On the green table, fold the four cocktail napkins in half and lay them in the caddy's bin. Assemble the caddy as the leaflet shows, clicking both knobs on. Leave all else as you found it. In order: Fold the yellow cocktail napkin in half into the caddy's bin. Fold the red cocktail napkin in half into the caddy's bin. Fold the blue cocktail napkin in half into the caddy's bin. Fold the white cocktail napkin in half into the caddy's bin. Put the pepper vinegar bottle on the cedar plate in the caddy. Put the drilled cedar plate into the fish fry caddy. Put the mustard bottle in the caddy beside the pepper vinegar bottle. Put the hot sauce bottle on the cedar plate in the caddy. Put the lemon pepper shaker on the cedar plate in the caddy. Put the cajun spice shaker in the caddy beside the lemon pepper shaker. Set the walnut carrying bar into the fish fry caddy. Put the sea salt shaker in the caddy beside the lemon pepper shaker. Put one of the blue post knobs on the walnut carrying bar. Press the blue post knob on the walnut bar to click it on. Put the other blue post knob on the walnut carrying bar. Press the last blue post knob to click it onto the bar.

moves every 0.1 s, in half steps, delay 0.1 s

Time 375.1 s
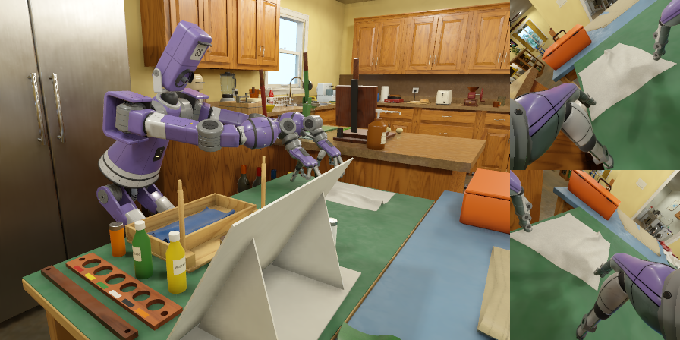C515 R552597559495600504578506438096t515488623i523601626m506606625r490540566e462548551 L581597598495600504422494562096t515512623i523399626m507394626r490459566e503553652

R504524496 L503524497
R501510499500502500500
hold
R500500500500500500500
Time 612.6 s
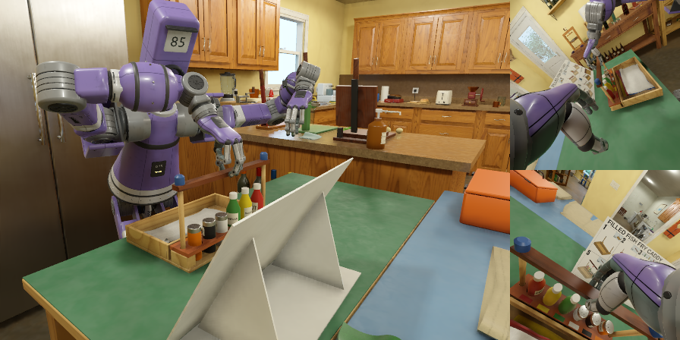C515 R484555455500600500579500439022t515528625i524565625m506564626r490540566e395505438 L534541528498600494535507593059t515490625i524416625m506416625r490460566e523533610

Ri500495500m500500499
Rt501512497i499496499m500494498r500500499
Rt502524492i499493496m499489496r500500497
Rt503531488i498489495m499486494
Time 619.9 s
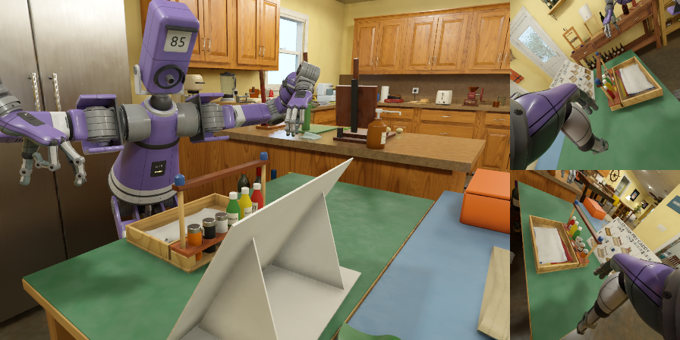C515 R399549411501600500600499506093t515493625i524601626m506601626r490540566e326529453 L534541528498600494535507593059t515490625i524416625m506416625r490460566e523533610

hold
hold
hold
hold
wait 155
done
